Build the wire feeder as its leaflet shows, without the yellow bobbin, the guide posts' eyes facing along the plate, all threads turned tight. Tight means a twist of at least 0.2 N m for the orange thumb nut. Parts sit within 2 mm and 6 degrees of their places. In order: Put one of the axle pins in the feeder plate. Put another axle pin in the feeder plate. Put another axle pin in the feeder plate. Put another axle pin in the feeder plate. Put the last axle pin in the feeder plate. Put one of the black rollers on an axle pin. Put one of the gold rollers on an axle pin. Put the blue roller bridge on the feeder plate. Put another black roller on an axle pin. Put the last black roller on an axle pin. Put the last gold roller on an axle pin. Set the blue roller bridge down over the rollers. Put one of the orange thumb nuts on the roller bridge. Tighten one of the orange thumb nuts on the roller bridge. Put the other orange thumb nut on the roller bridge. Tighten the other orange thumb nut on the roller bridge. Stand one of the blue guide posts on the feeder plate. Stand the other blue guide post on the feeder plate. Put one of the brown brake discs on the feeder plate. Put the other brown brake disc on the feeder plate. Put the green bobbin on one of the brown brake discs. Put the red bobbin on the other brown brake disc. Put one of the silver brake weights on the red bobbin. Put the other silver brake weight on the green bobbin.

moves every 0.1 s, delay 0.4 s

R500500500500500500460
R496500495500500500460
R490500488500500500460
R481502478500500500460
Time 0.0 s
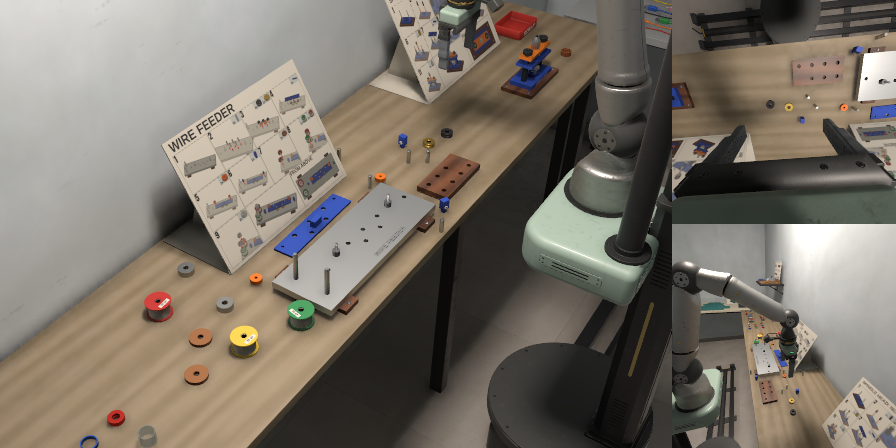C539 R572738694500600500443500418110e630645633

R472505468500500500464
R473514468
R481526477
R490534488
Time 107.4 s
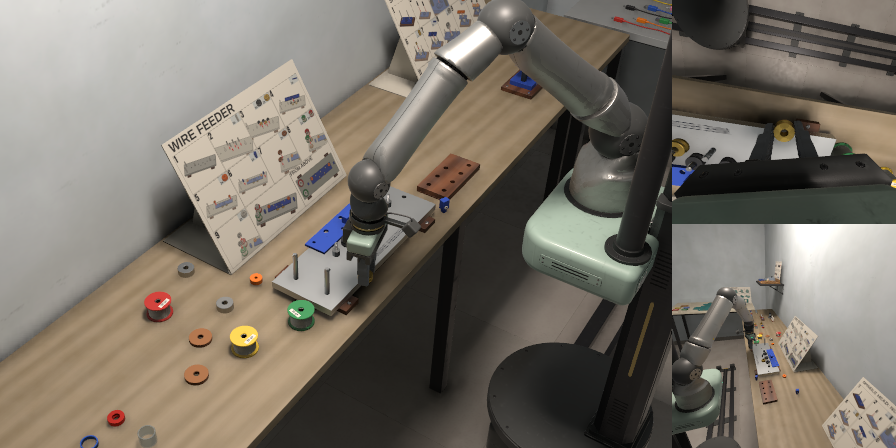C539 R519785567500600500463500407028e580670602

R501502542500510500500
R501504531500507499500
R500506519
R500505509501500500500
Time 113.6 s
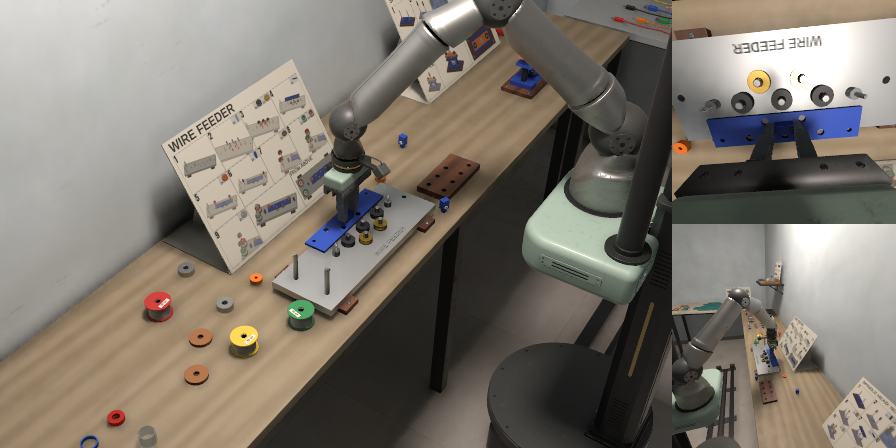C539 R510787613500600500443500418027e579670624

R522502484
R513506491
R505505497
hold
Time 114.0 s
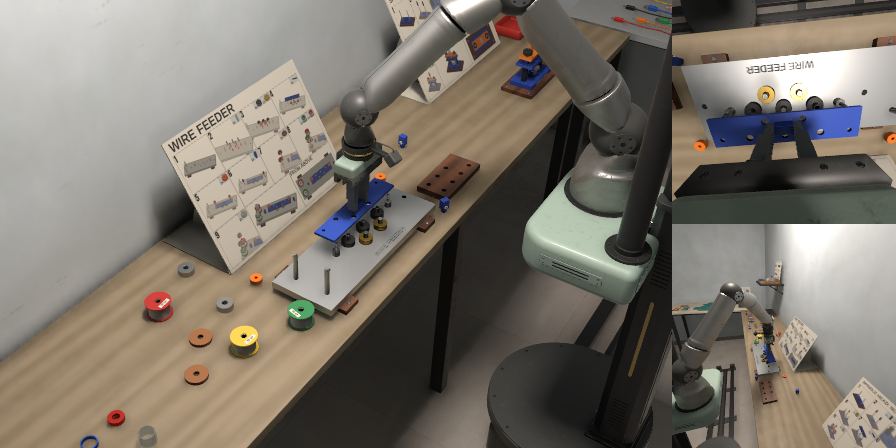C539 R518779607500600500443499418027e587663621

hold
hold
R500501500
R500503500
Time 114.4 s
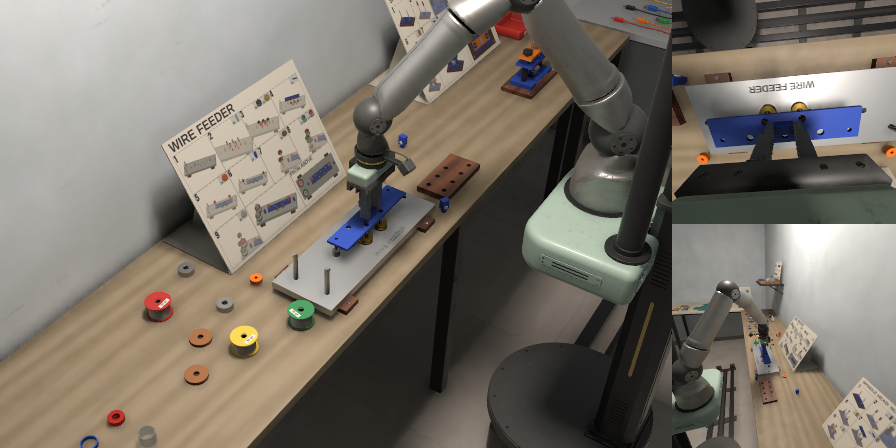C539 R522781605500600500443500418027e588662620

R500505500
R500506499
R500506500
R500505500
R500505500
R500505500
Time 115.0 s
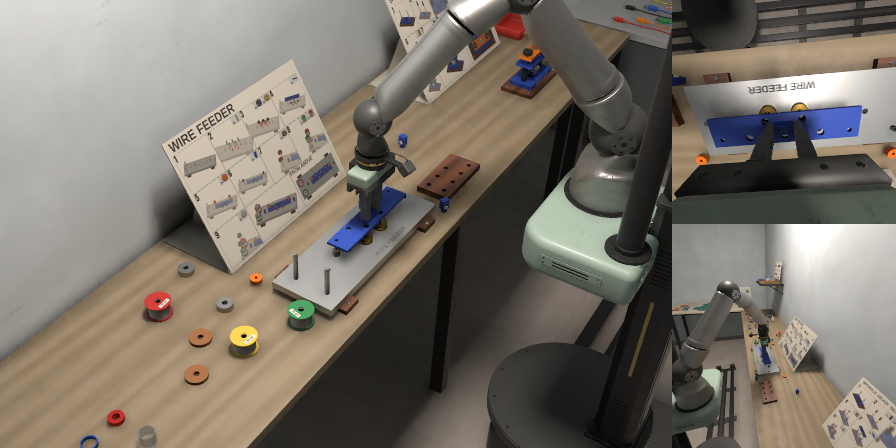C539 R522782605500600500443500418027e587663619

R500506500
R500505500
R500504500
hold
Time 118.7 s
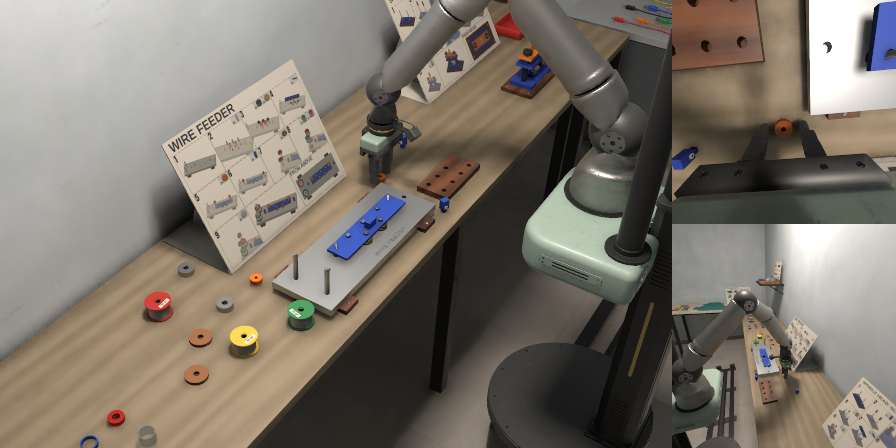C539 R530799660500600500443500418042e585670647

R500500501500499500460
R500500500500500500460
hold
hold
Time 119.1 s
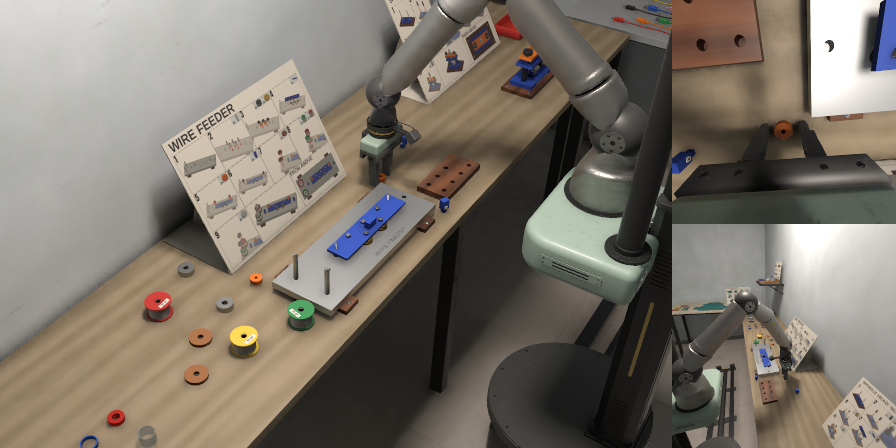C539 R529799660500600500443500418041e585670647

hold
R500491500e506495501
R501480497e512489497
R502470485e516482488
R502466471e518479480
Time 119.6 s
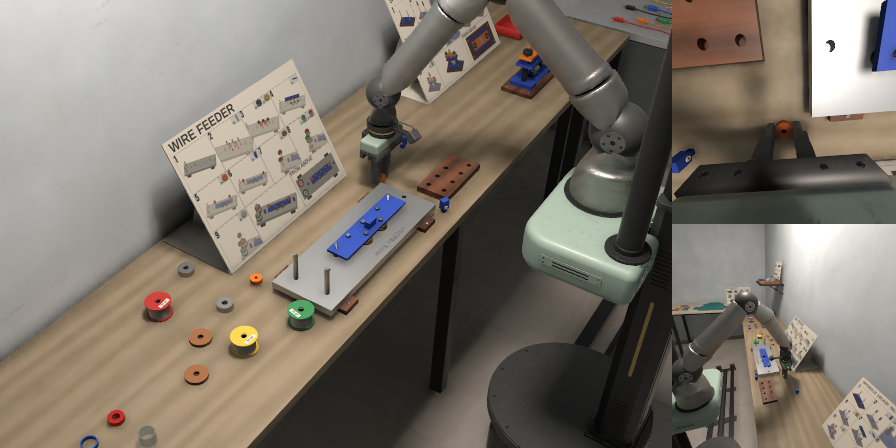C539 R529799660500600500443500418025e585670647

R504471459e516481476
R505480452
R504487450
R504492454
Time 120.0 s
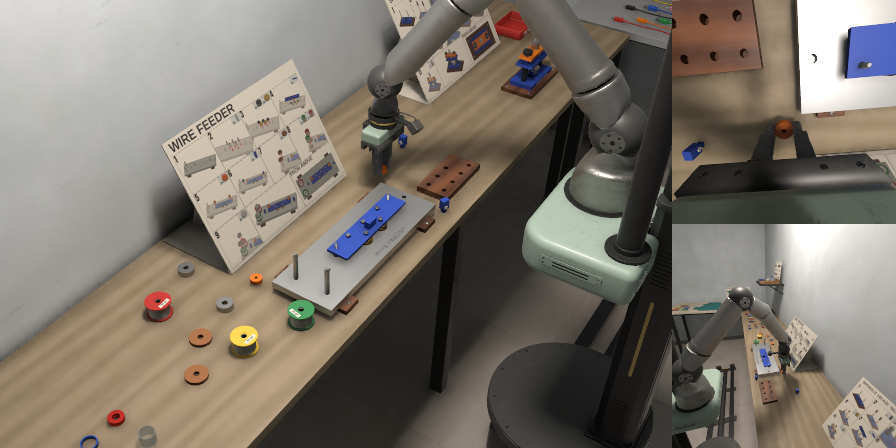C539 R530788654500600500443500418025e592663642

R503500467
R502508481
R501507492
hold
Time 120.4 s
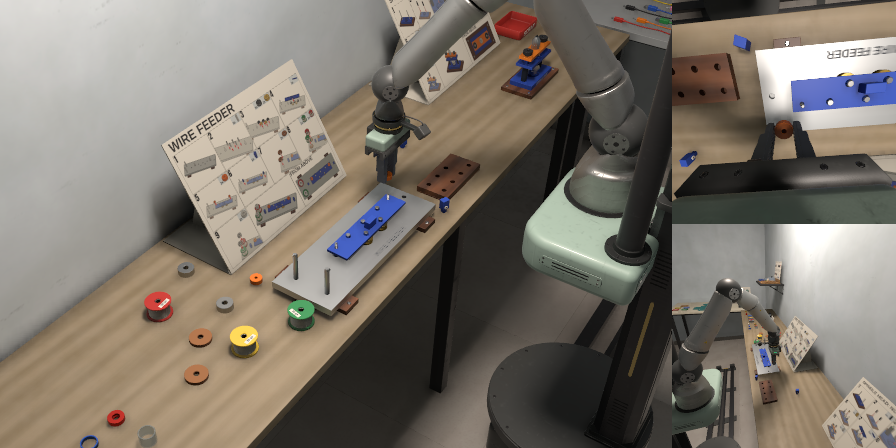C539 R532781633500600500443500418025e596658631

R500500500
hold
R500501500
R500502501
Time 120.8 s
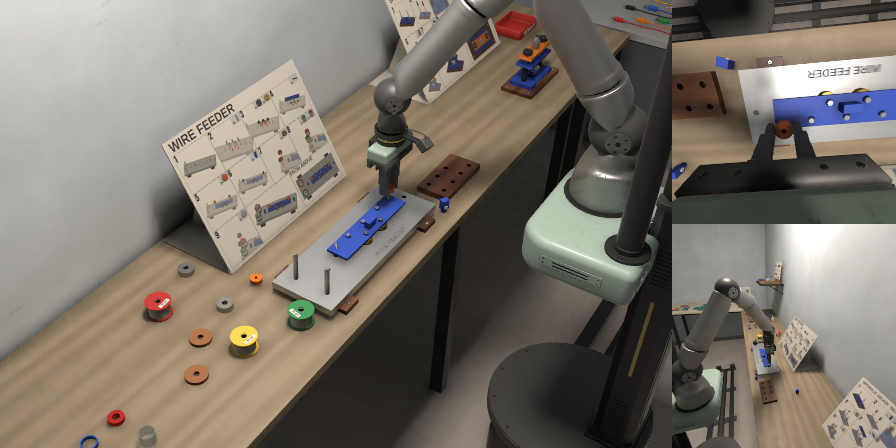C539 R532783628500600500443500418025e594658629

R499505501
R499506501
R500505500
R500505500
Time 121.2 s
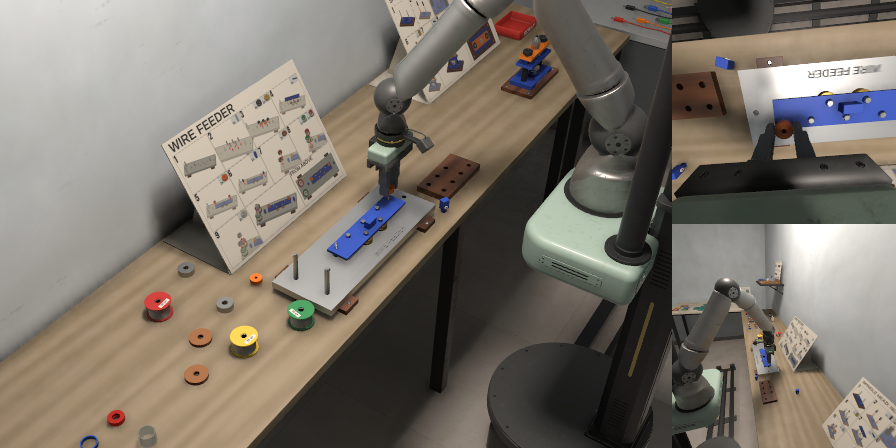C539 R532784628500600500443500418025e594659629

R500505500
R500503500
R500501500
hold
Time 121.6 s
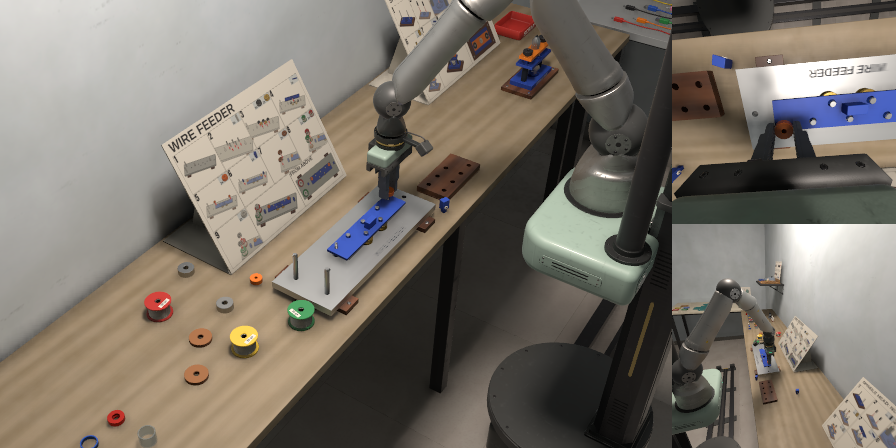C539 R532786628500600500443500418025e592660630

hold
R500501500500521500500
R500501500500541500500
R500501500500548500500
R500501500500549500500
R500501500500550500500
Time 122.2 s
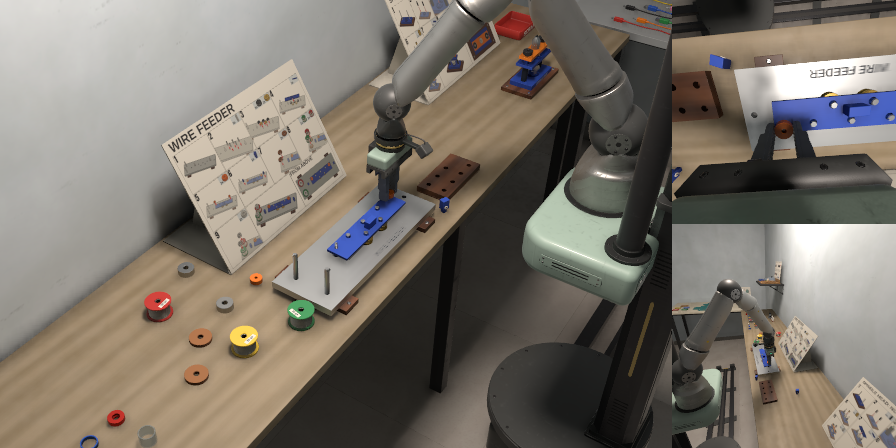C539 R532787628500600500440500420025e592660629

R500501500500550500500
R500501500500549500500
R500501500500549500500
R499501500500549500500
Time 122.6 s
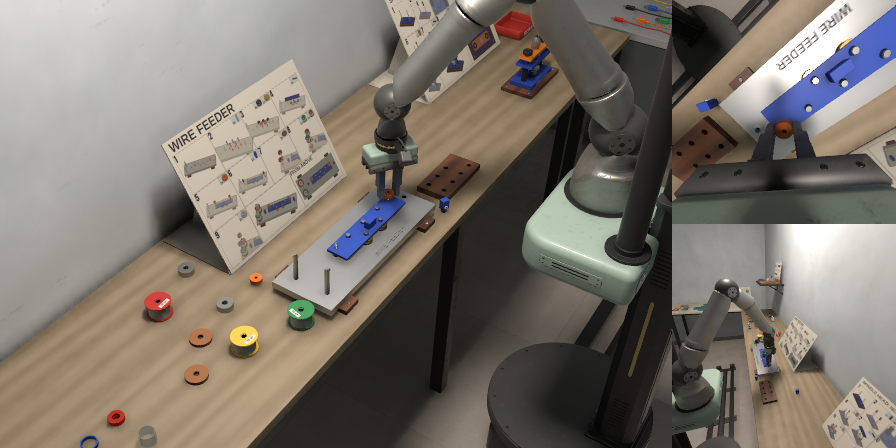C539 R532787628500600500402500480025e591660622

R499501500500549500500
R499501500500549500500
R499501500500549500500
R499501500500549500500e497503487
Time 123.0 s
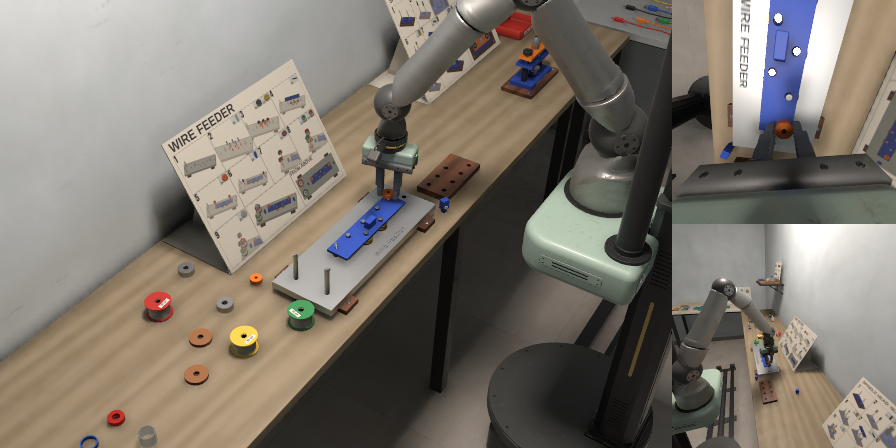C539 R532787628500600500415500552025e591660615

R499501500500545500500
R499501500500528500500
R499501500500510500500
hold
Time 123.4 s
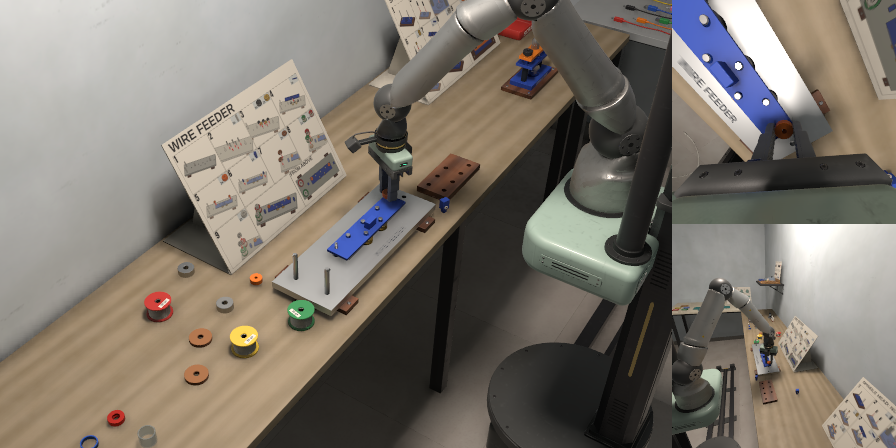C539 R532787628500600500473500596025e590661608

hold
R500500500
hold
hold
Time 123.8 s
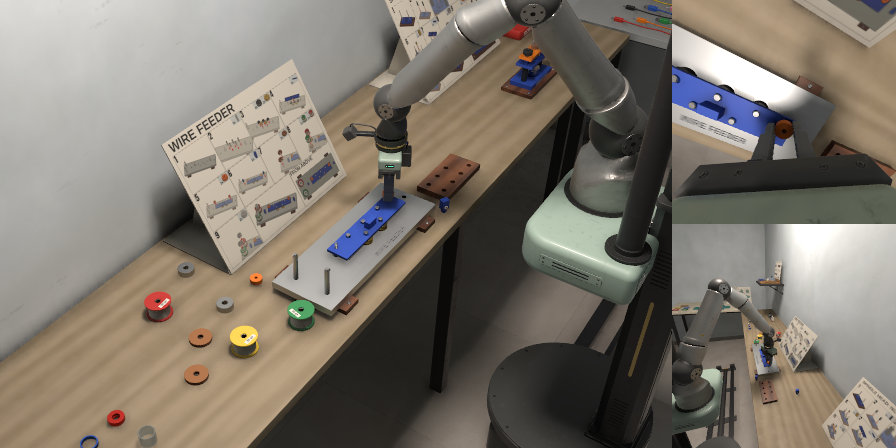C539 R532787628500600500507500600025e589662605

hold
R500500500500500500510
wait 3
R500500500500491500500
R499501500500470500500
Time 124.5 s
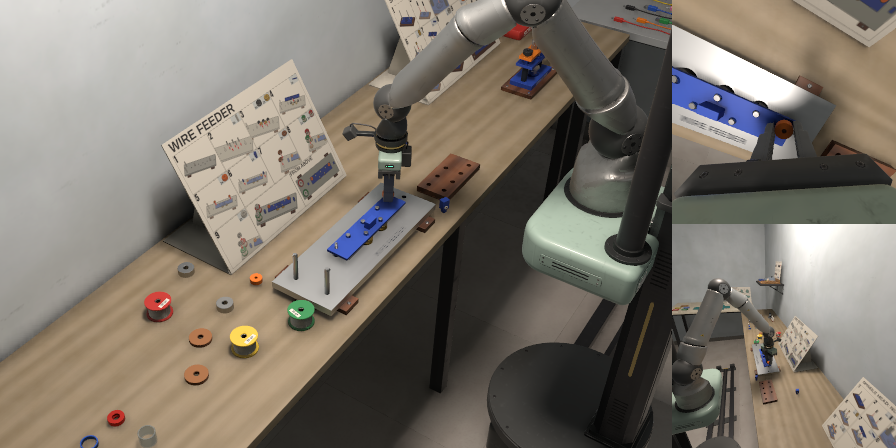C539 R532787628500600500507500600035e590662605

R499501500500453500500
R500501501500446500500
R500500500500445500500
R500500500500446500500
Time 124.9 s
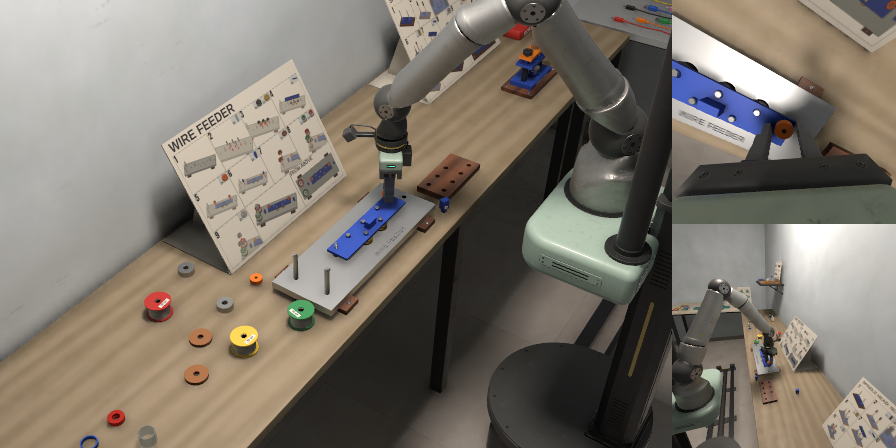C539 R532787628500600500487500599035e590661607

R500500500500446500500
R500500500500445499500
R500500500500445499500
R500500500499446500500
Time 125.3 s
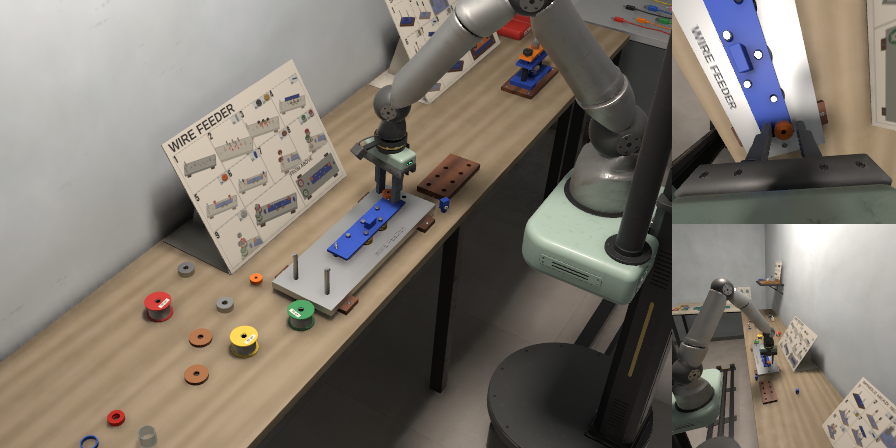C539 R532787628500600500418499558035e590660615

R500500500499446500500
R500500500500446500500
R500500500500445500500
R500500500500445500500
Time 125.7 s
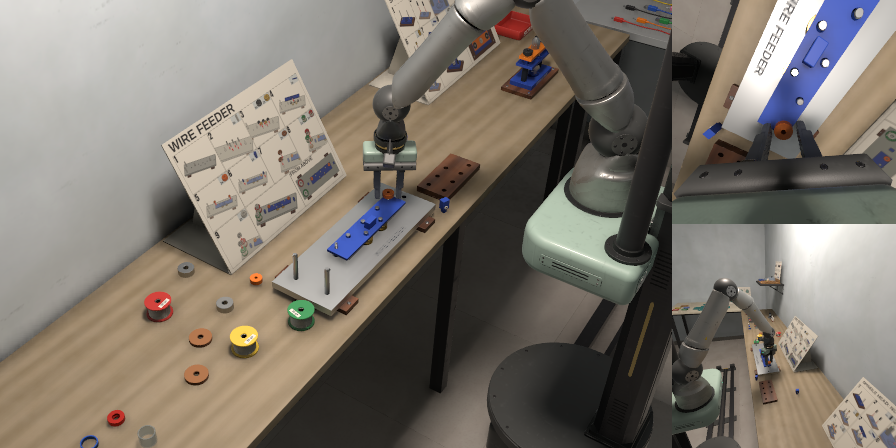C539 R532787628500600500402500478035e591660623

R500500500500446500500
R500500500500446500500
R500500500500446500500e501504522
R500500500500446500500
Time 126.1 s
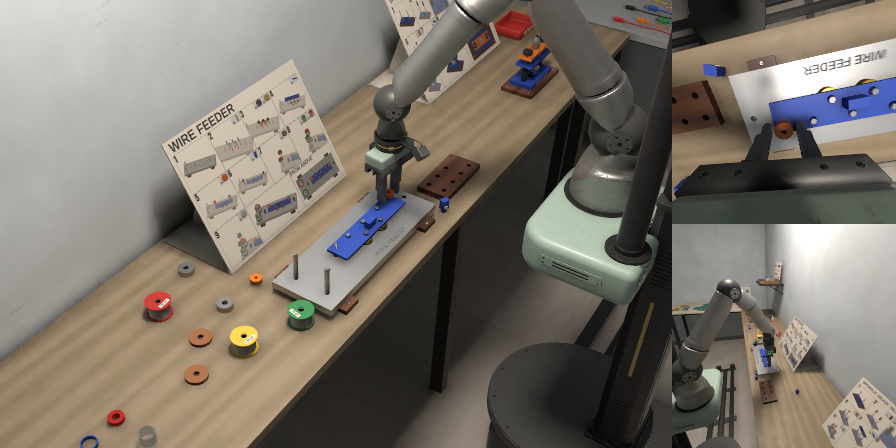C539 R532787628500600500451500413035e592660630

R500500500500446500500
R500500500500446500500
R500500500500445500500
R500501500500445500500
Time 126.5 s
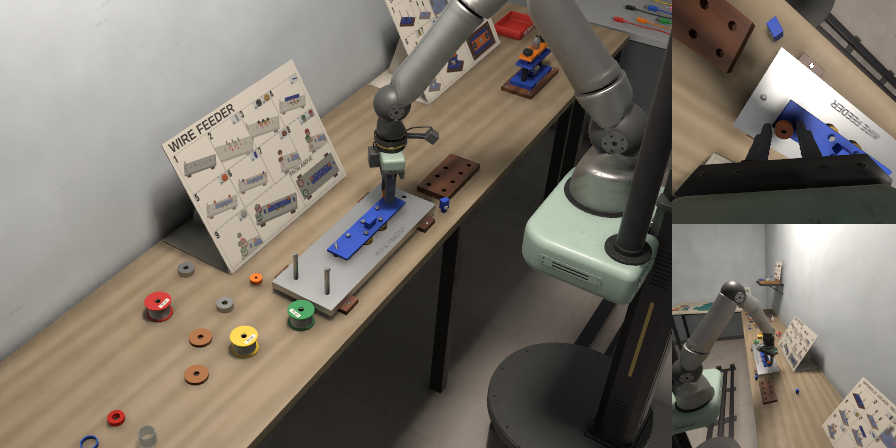C539 R532787628500600500531500405035e592662639

R500501500500446500500
R501500500500446500500
R500500500500446500500
R500500500500446500500
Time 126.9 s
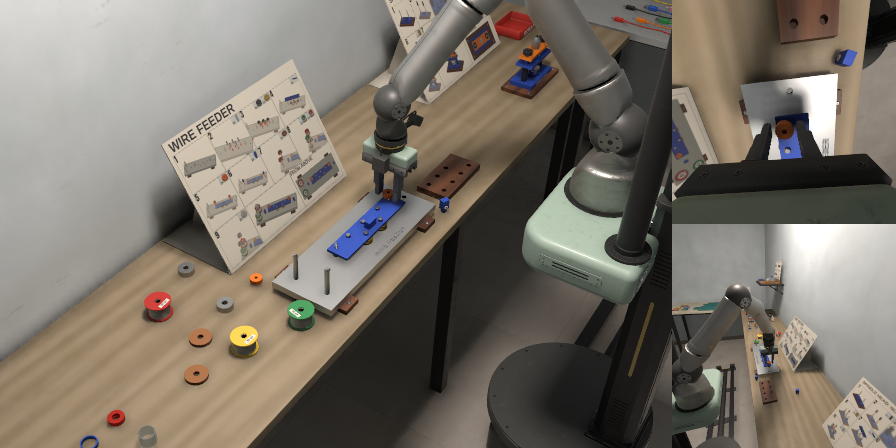C539 R532787628500600500591500459035e593664647

R500500500500445500500
R500500500500445500500
R500501500500446500500
R500501500500446500500e501516523
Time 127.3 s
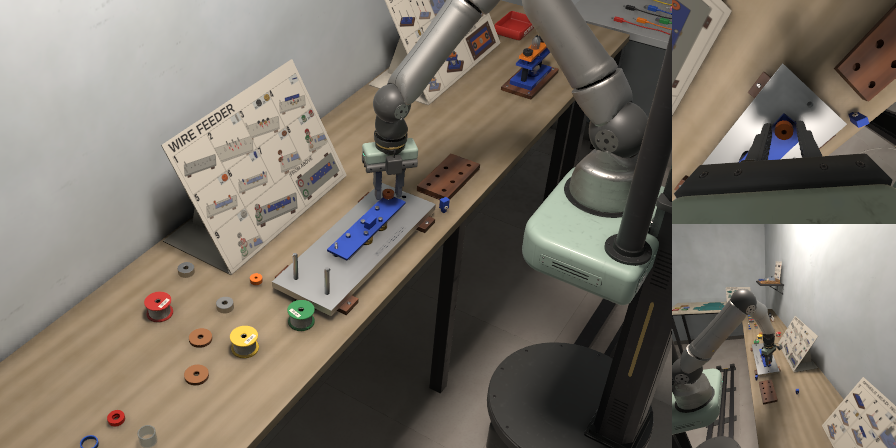C539 R532787628500600500592500540035e593668656

R500500500500454500500
R500500501500476500500
R500500500500493500500
hold
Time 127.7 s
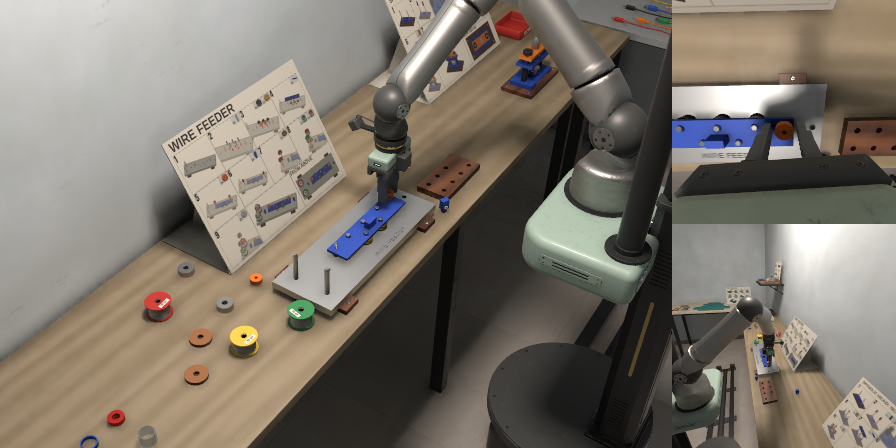C539 R532787628500600500532500595035e594674666

hold
R500500500500501500465
hold
hold
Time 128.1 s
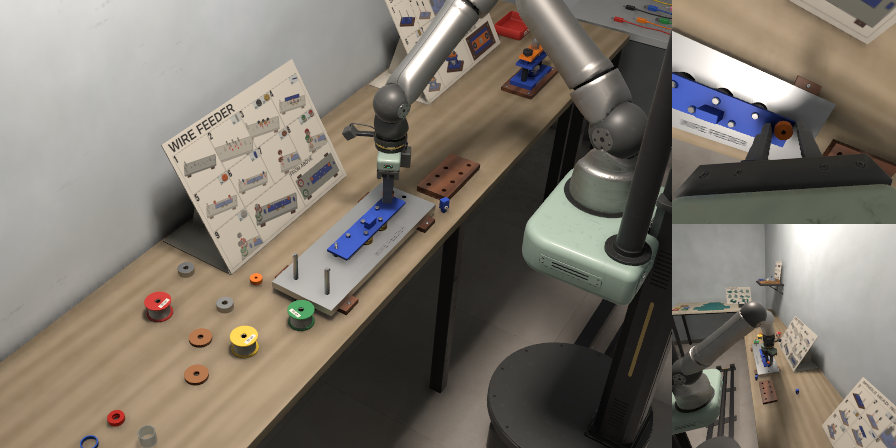C539 R532787628500600500511500599035e594676668

hold
R500500500500509500500
R500500500500530500500
R500500500500547500500
R500500500500553500500
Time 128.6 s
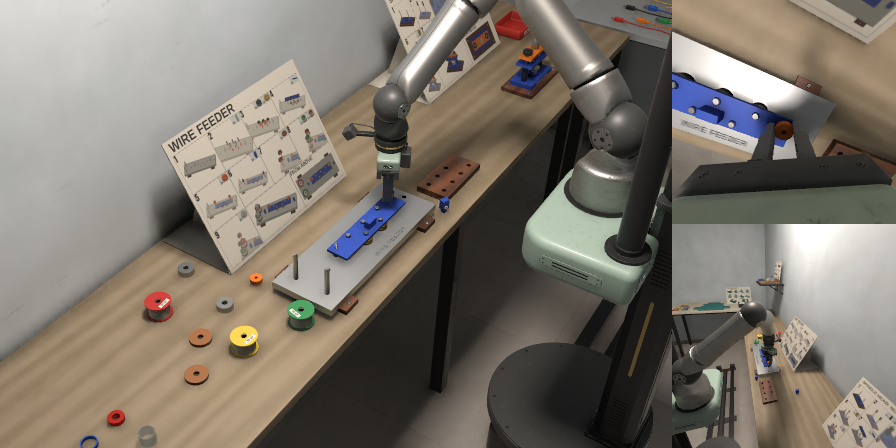C539 R532787628500600500511500599025e594676668

R500500500500554500500
R500500500500555500500
R500500500500555500500
R500500500500554500500
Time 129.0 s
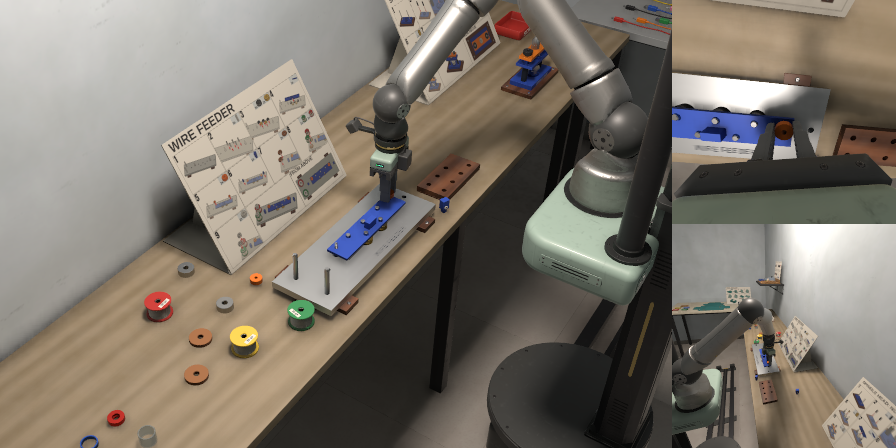C539 R532787628500600500558500581025e594671661

R500500500500555500500
R500500500501555500500e498493482
R500500500501554500500
R499500500500554500500
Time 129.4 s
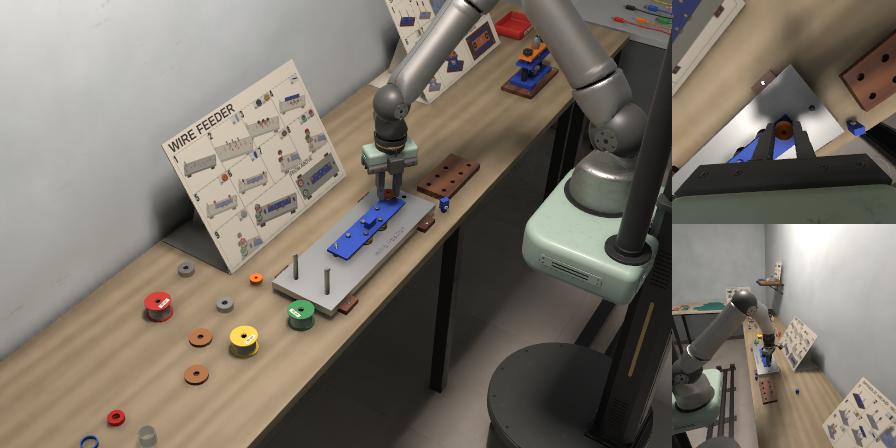C539 R532787628500600500599500512025e593666651

R499500500500554500500
R499500500500554500500
R499500500500555500500
R499500500500555500500
